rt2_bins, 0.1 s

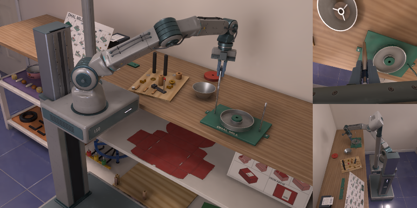R 435 499 197, 7 -16 -98, 91 41 0, 11. Base. Camera 1051 -855 929, -50 68 -53, 79 61 4

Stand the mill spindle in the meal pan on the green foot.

0 145 121 128 128 127 138 255 128 128 128
